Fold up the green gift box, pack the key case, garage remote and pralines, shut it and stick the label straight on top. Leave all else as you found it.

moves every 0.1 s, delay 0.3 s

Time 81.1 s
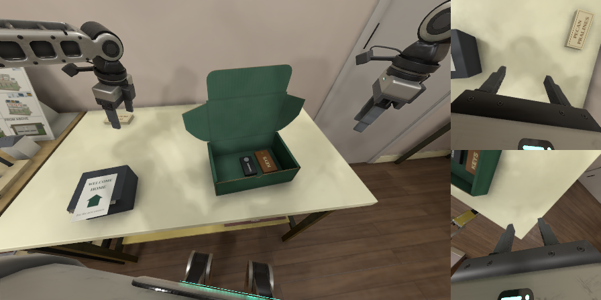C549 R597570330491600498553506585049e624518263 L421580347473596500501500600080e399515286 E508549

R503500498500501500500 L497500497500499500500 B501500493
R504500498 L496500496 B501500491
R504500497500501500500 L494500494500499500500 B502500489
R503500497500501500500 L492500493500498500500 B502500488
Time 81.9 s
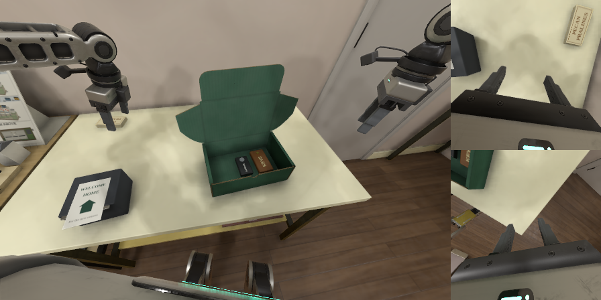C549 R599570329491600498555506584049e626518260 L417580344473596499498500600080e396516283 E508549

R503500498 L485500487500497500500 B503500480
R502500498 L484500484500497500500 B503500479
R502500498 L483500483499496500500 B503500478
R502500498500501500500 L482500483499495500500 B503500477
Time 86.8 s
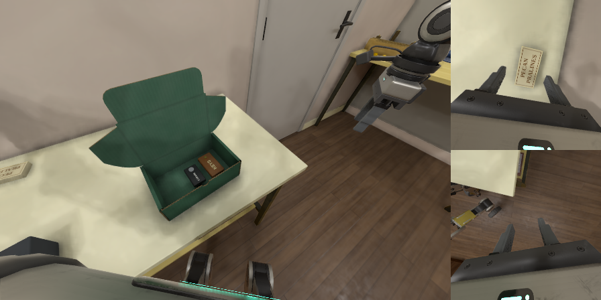C549 R597570330491600498553506585049e624519263 L326596309477597489458500591080e381533257 E508549

hold
L498509501500500500497
L497518503
L497523503500499500497
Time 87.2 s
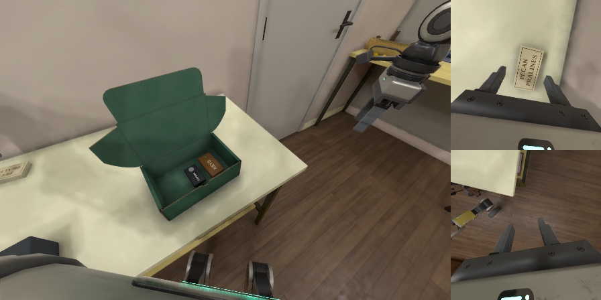C549 R597570330491600498553506585049e624519263 L326598309476597489458500591080e381533258 E508549

L497523503
L498520501500500500497
L500515501
L500508500
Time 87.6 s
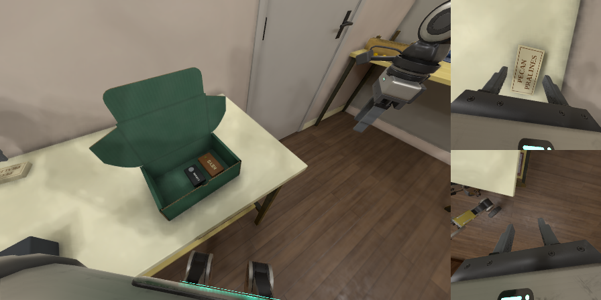C549 R597570330491600498553506585049e624519263 L325606310477597489457500591074e383535263 E508549

hold
hold
L500500500500500500497
L500500500
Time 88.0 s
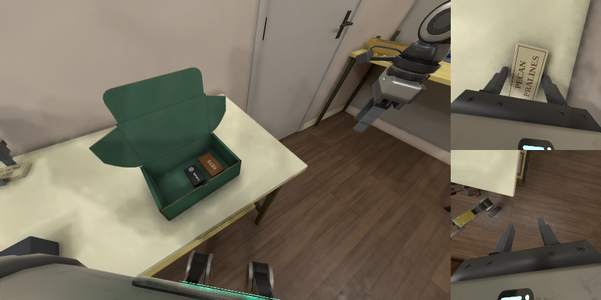C549 R597570330491600498553506585049e624519263 L324611310477597489458500591071e384537265 E508549

L500500500500500500497
hold
L500500500500500500497
hold
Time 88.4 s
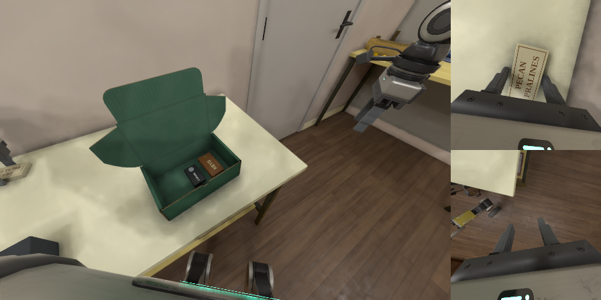C549 R597570330491600498553506585049e624519263 L324611310477597489458500591065e384537265 E508549

L500500500500500500497
hold
L500500500500500500497
hold
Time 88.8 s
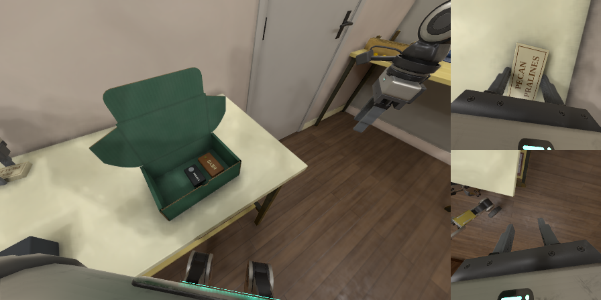C549 R597570330491600498553506585049e624519263 L324611310477597489458500591059e384537265 E508549

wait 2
L500488500
L500474500
L501461500
L502454500
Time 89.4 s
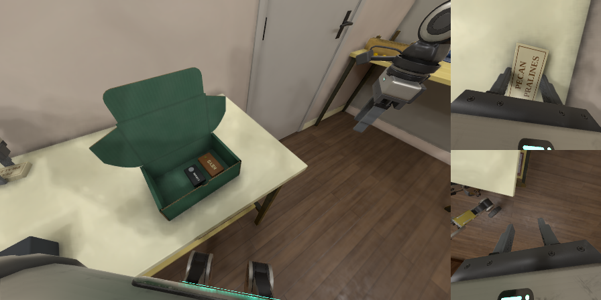C549 R597570330491600498553506585049e624518263 L324609310477597489458500591058e383536264 E508549

L509452499500501500500
L519456497500504500500
L532469495500509500500
L543483494499515500500
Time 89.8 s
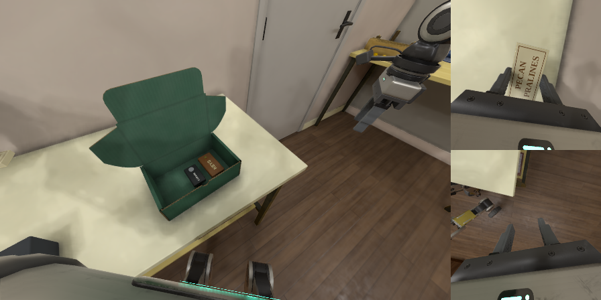C549 R597570330491600498553506585049e624519263 L327588310477597490459500591058e381532257 E508549

Re500499500 L549493493499518500500e495514466
L552497493500518500500
L554500493500519499500
L554500493499519499500
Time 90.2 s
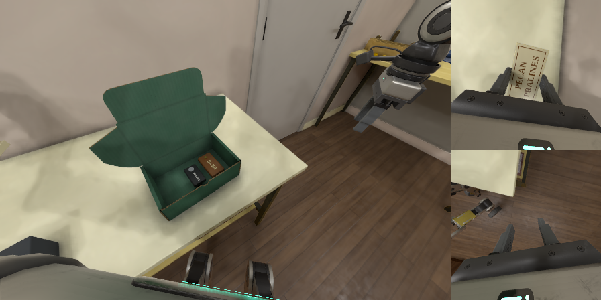C549 R597570330491600498553506585049e624518263 L343581308474596494476500597058e378535243 E508549

L555500493499519499500
L555499493499519499500e501507490
L554500492499519499500
L552500493499518499500
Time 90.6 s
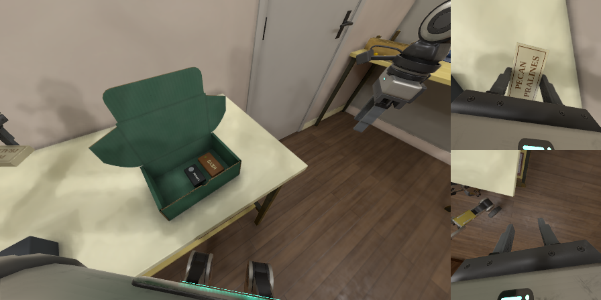C549 R597570330491600498553506585049e624518263 L365580306473596502504499600058e378538234 E508549

L546500494499516499500
L538500495499513499500
L523501497499508499500
hold
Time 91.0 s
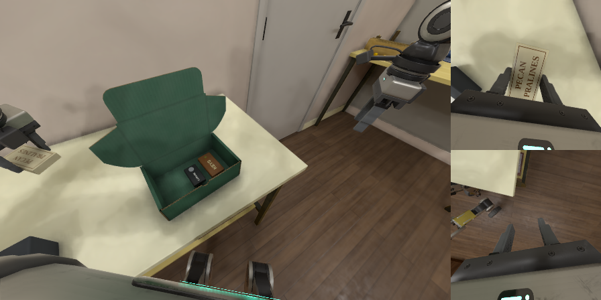C549 R597570330491600498553506585049e624518263 L389580303474596509532500595058e378540232 E508549

hold
L500500499500500499500
hold
L500500500
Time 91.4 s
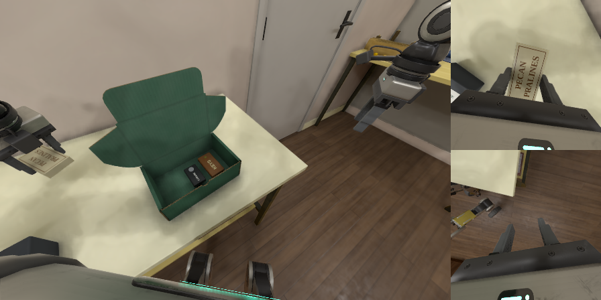C549 R597570330491600498553506585049e624518263 L392580303475596509536500593058e378539232 E508549

L500500501
L501500502 B500500501
R499500501 L502500502 B499500503
R498500502 L502500503500501500500 B499500505
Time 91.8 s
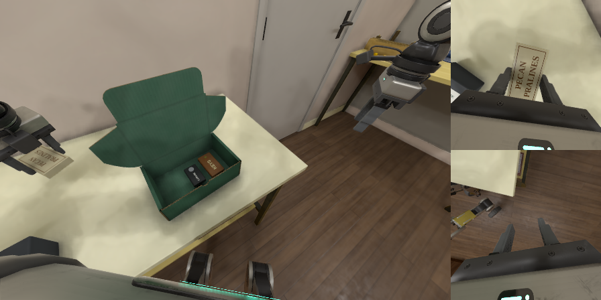C549 R597570330491600498553506585049e624518263 L392580303476597509536500593058e378539232 E508549

R497500502500499500500 L502500504 B498500507
R496500503 L503500506500501500500 B498500509
R496500503500499500500 L504500508500501500500 B497500511
R496500503500499500500 L506500510500502500500 B497500512
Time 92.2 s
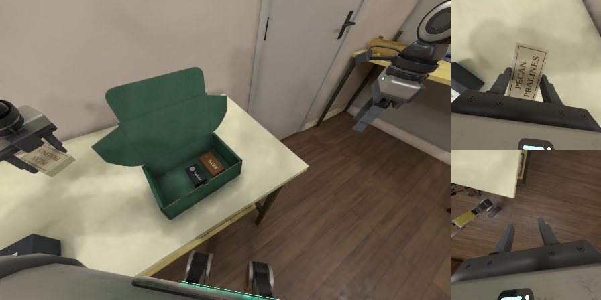C549 R596570331491600498552506585049e624518263 L393580304476597510537500593058e378539234 E508549

R497500503500499500500 L507500511500502500500 B496500514
R497500503 L508499513500502500500 B496500516
R497500502500499500500 L509499514500503500500 B496500518
R497500502 L511500516500503500500 B495500519
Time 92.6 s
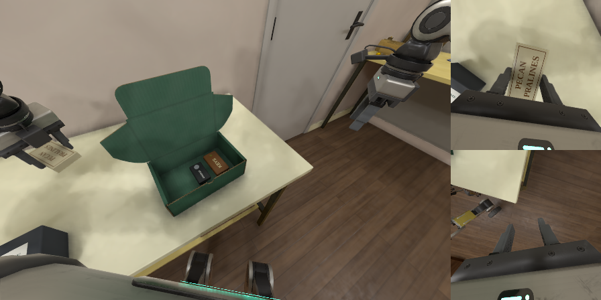C549 R594570332491600498551506586049e623518265 L396580309476597510539500592058e378537239 E508549

R497500502500499500500 L512500517500504500500 B495500520
R497499502 L513500518500504500500 B495500521
R498500502 L515500520500504500500 B495500522
R498500502 L516500520501504500500 B494500523
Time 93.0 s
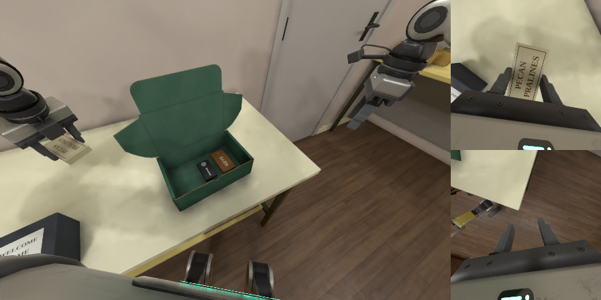C549 R593570333491600498550506586049e622518266 L400580315477597511543500590058e378534246 E508549

L516499520501504500500 B494500524
R499500501500499500500 L517499521500504500500 B494500524
L519500521500505500500 B494499524
L520500521500505500500e510489524 B494499524
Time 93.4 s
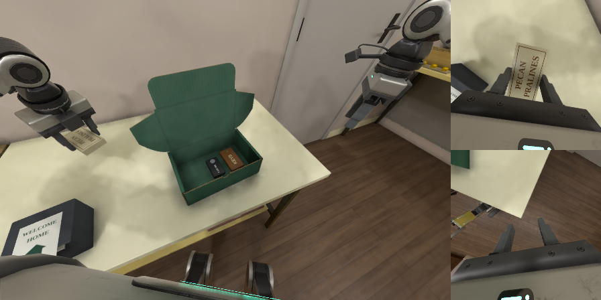C549 R592570334491600498550506586049e621518267 L406580324477597513549500587058e380530256 E508549

L519499521500505500500 B494500524
R499499500 L519499521501505500500 B494500524
L519500520500505500500 B494500523
R500500499 L520499519500505500500 B494500522
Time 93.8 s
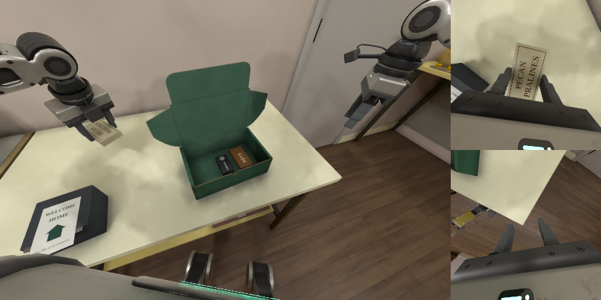C549 R592570334491600497549507587049e621518268 L414580333478597514555500584058e384526267 E508549

L521499519500504500500 B494500521
R502500499 L520500517500504500500 B495500521
R502500499500501500500 L519500516501504500500 B495500520
R502500499 L518500515501504499500 B496500518
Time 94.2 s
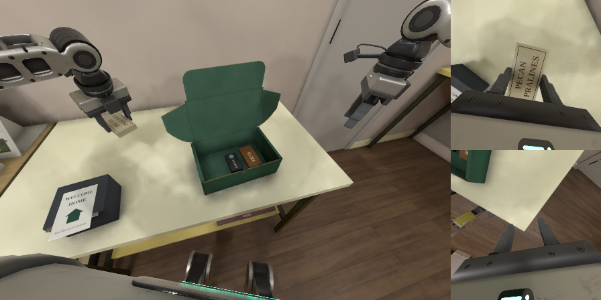C549 R592570334491600497549507587049e622518267 L424580343479597515561501579058e390524278 E508549

R502500498 L518500514500504499500 B496500516
R503500498 L518500513500504500500e514494515 B496500515
R503500498500501500500 L516499512500504501500 B496500514
R503500497 L514498510500503500500 B497500512
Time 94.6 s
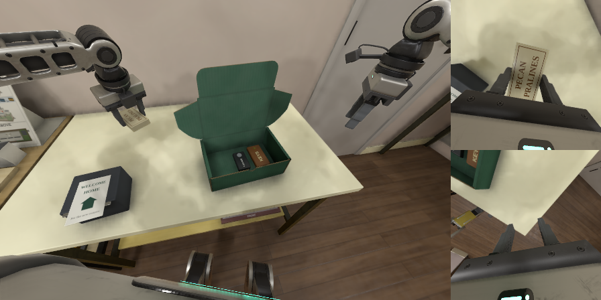C549 R593570333491600498550506586049e622518267 L431580348481597517565500576058e395523284 E508549

R503500497 L513500508500502500500 B498500509
R504500497500501500500 L512501507500502500500 B498500507
R504500497 L510500506500502500500 B499500506
R504500497 L508499504500502500500 B499500504
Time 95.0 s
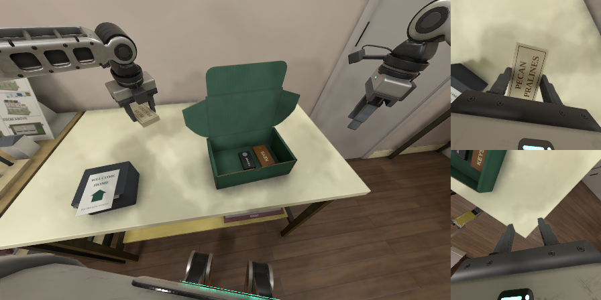C549 R594570332491600498551506586049e623518265 L437580353481597518569500573058e400521289 E508549

R504500498500501500500 L506499503
R504500497 L505500502501501500500
R503500497500501500500 L503500502
L502500501500501500500
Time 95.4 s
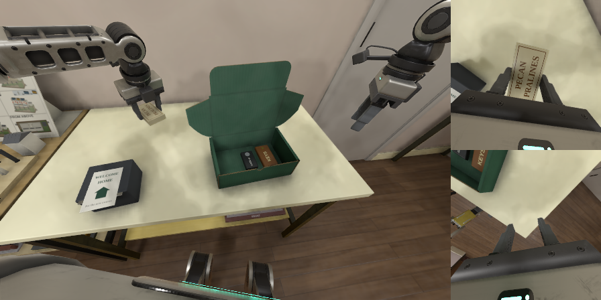C549 R596570331491600498552506585049e624518264 L441580355481597518570500571058e403521291 E508549

hold
hold
hold
L505501489500502500500
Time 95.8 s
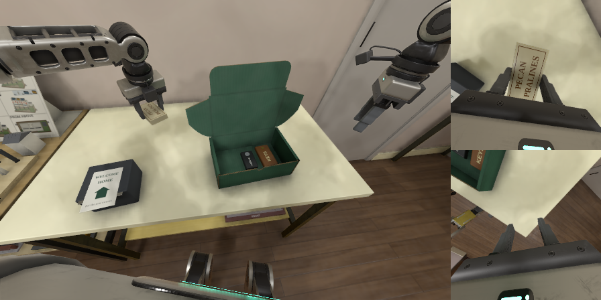C549 R597570330491600498553506585049e624519263 L442580356482597519571500570058e404521292 E508549

L510502477500504500500
L515502465500506500500
L519502458500508500500
L521503453500509500500
L522504452500509500500e494497493
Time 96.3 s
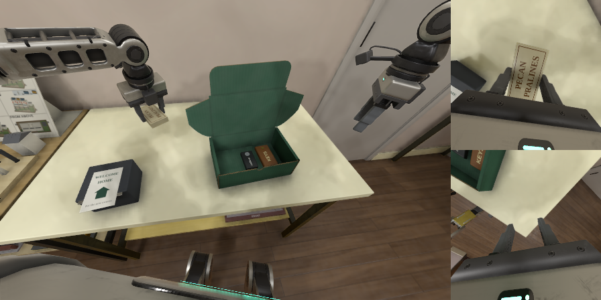C549 R597570330491600498553506585049e624519263 L446581347483596520575500566058e401521289 E508549

L523504452499509500500
L525503453499509500500
L533503462499509500500
L543503474499509500500
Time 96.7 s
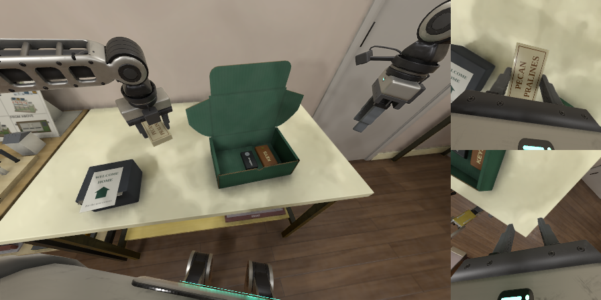C549 R597570330491600498553506585049e624519263 L456582327485596522583500555058e398521286 E508549

L550502490499509500500
L552501504500509499500e546493530
L553501511500509499500e547493526
L553500512500509500500
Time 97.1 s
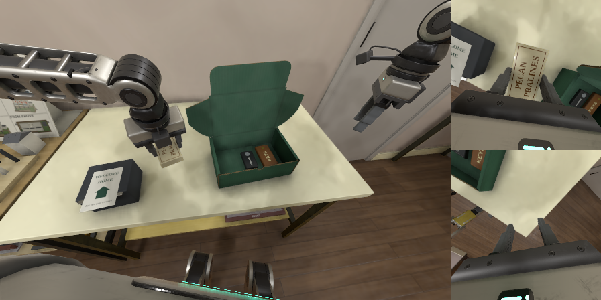C549 R597570330491600498553506585049e624519263 L470583315488596523589501545058e409519296 E508549

L552500512500509500500
L550499513500508499500
L543500511500507499500
L534500509500506499500
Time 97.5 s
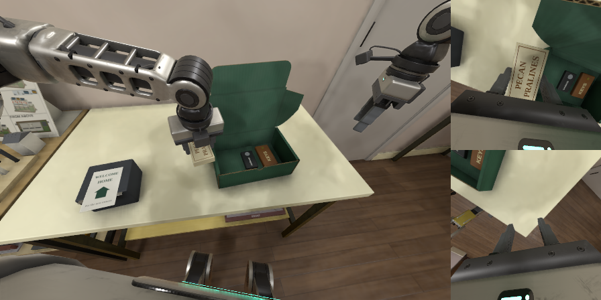C549 R597570330491600498553506585049e624518263 L496583321491597525595501532058e429518306 E508549

L519500505
L506499502
hold
hold
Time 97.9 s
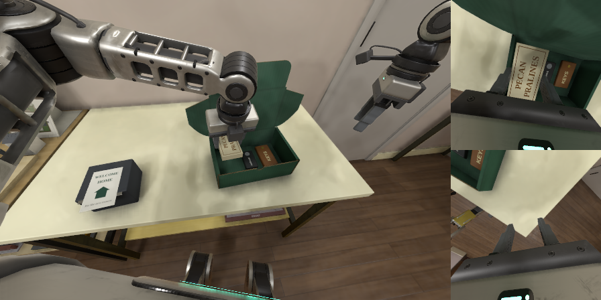C549 R596570330491600498553506585049e624518263 L510583325494597525597500524058e442519309 E508549

R488494507501492500500 L500514501500501500500e501503501
R475487515501484500497 L499529501
R464482522502479500500 L498540501
R460481525502476501497 L499544500
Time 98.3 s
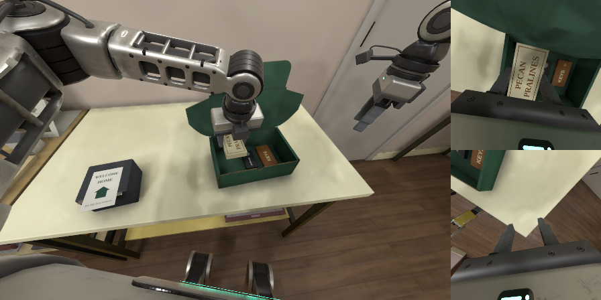C549 R596570331491600498552506585049e623518265 L510584325494597525597499524058e442520310 E508549

R459480526502474501500 L500542500
R459481527503474500497 L500534500
R462485529503475500500e461491528 L500522500
R467490530502477500497 L500513499500500500506e503503501
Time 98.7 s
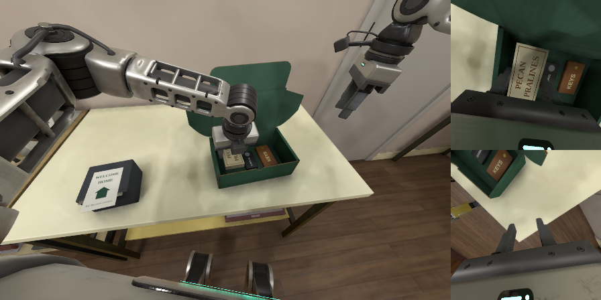C549 R578561341491600497516504599043e612515277 L510604325494597525597500523058e444530311 E508549

R477496527502482501500 Le503499501
R487502522502487501497
R496503513501493500500
R499502505500497500497 L500500500
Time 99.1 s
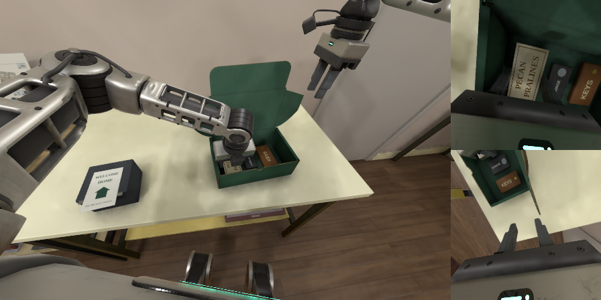C549 R564556353492600497483501599037e594513288 L510610325494597525597500523064e446533311 E508549

hold
hold
hold
hold
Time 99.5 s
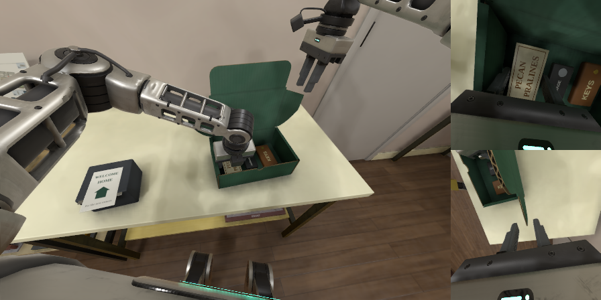C549 R563557357491600497476501597031e590514290 L510610325494597525597500523064e445533311 E508549

L500489500
L500477500
L500468501
L499464500
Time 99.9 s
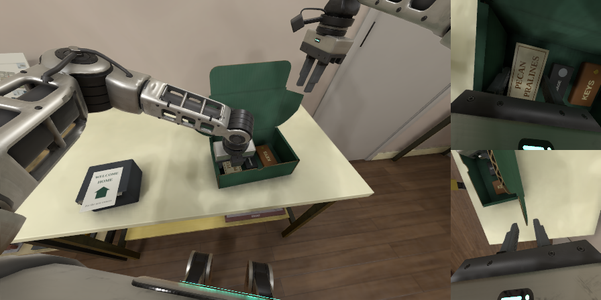C549 R563557357491600498476500597031e590514290 L510607325494597525597500523064e445532311 E508549

L495457498
L491453495500502500467e487473495
L487458493499511501500e481475493
L485466491498520502500e476482492
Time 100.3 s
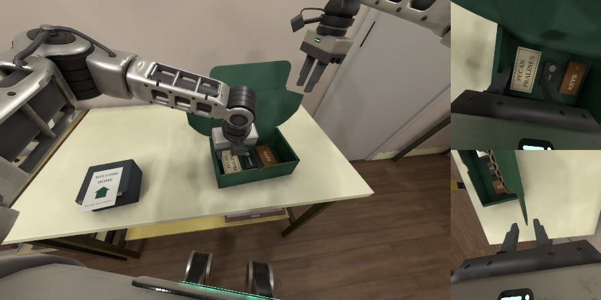C549 R563557357491600498476500597031e590514290 L509593325494597525597500523064e442524310 E508549

R500500500 L482472489497525502500e472487490
L479475488497527502500
L478477487497528502500
L477477488497528502500
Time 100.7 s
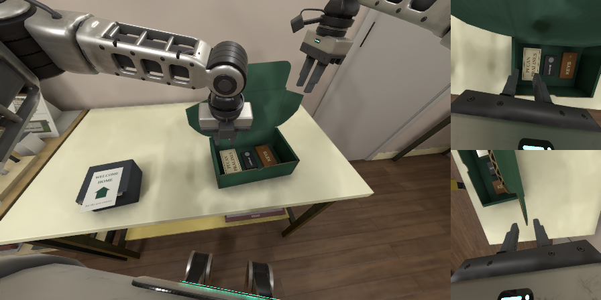C549 R563557357491600498477500597031e590514290 L503577321499597523600502498031e432515306 E508549

L476477490497527502500
L476477495497527502500
L477478504497527502500
L480479514497528502500
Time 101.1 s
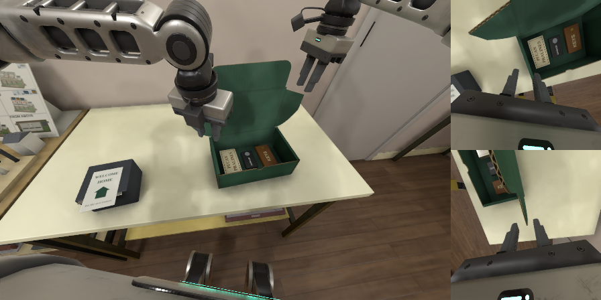C549 R563557357491600498477500597031e590514290 L492565315506598518588503453031e418513300 E508549

L485483522497528502500e492500495
L489488528497528503500
L491493532497527503500
L492498533497527502500
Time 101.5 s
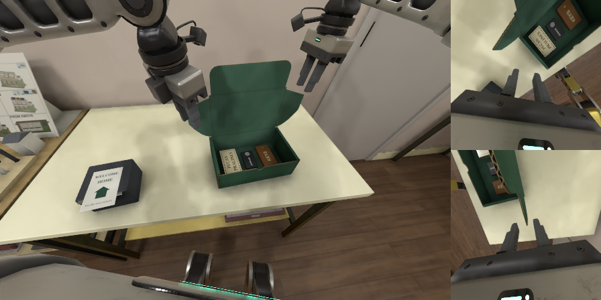C549 R563557357491600498476500597031e590514290 L484558320509599511566502425031e410514296 E508549

L493502529498524502500
L495504523499520501500
L497504513500512501500
hold
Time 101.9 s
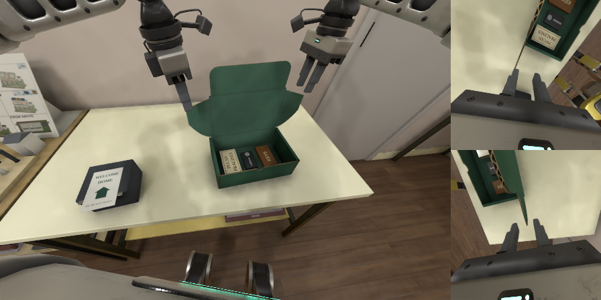C549 R563557357491600498477500597031e590514290 L481556333509600503533500406031e413516298 E508549

hold
hold
R499511500 L502510501500498500500
R499521501 L503520501499498499500
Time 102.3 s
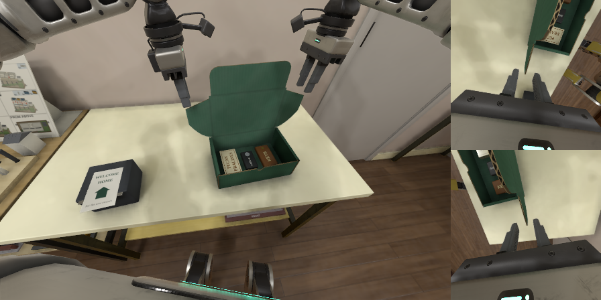C549 R563557357491600498477500597031e590514290 L480557337508600502523500403031e414517299 E508549

R500524501499500499500 L503524501e501507502
R499520500499500499469 L502521500500499500470
R498512499500499500500 L501512500
L500504500500500500500
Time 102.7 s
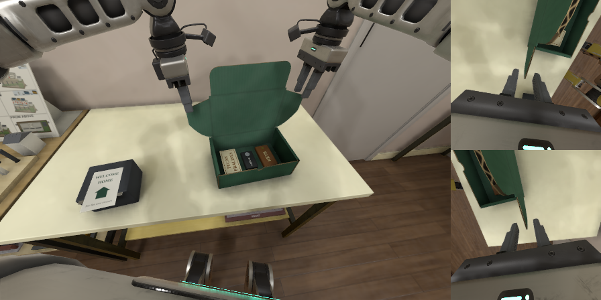C549 R563565357492600497476501597028e591517291 L481565337509600501525499403031e414519299 E508549

R500502500
R500502499500502500500 L500501499500498500500
R501502494500513500500 L502501495500488500500
R501502488500526500500 L504501491500478500500
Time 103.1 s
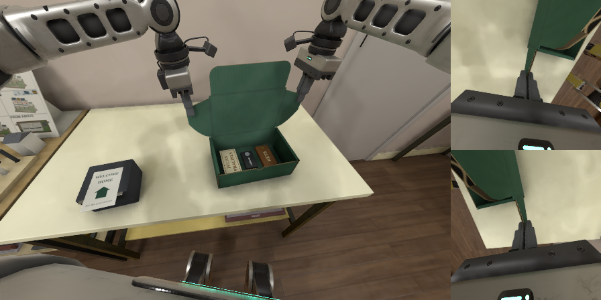C549 R562567357492600497476501597002e591518291 L481567337509600501525499403002e414520300 E508549

R500502484500533500500e521494488 L507501489500471500500
R499502483499536500500e519492487 L509501490499467500500
R497502482500539500500e519493486 L512501491500465500500
R495503481501540501500e518493486 L515501492501465500500
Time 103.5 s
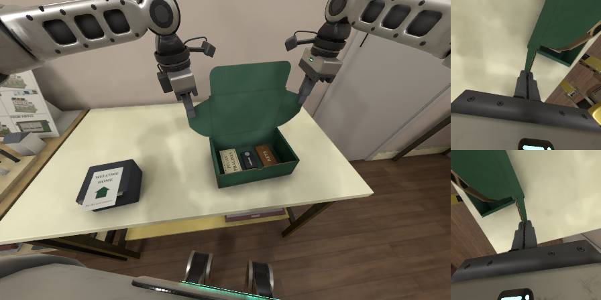C549 R563567352492600501514500599002e598517287 L483567333508600505555500417002e414520300 E508549

R494503481502541501500 L517501494502465500500
R492503482502541501500 L518502495502465500500
R490503484502541502500 L518502498502467499500e517491506
R489504485503539502500 L518503499503469499500
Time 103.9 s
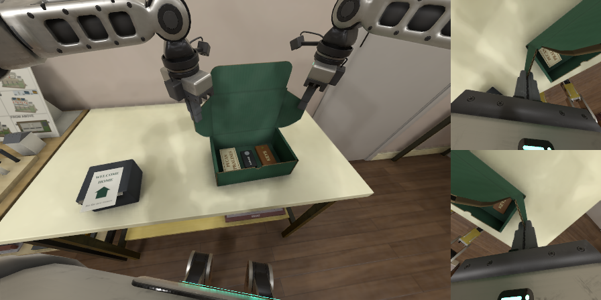C549 R561567345493599508561498579002e606514281 L488567330504599510586501449002e418517301 E508549

R490505486505536503500 L517504500506474499500
R491507487508533504500e508493490 L515506501509479498500
R493509486511529504500 L512508501512485498500
R495512485514525504500 L509510501514490497500
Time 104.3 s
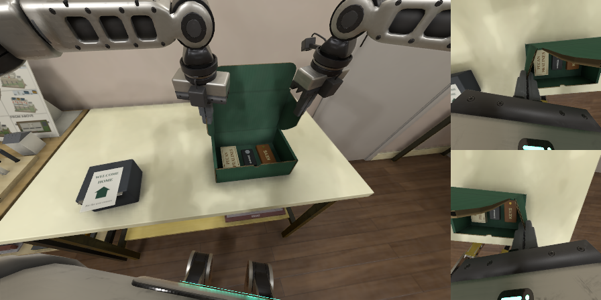C549 R556568337496598519596498528002e609511278 L496569330499598519600502496002e425514304 E508549

R497514485516518503500 L506512500516496498500
R499515486518513501500 L502513499518501499500
R500516486518509500500 L500514499518504499500
R500517488518507499500 L499515500518505499500
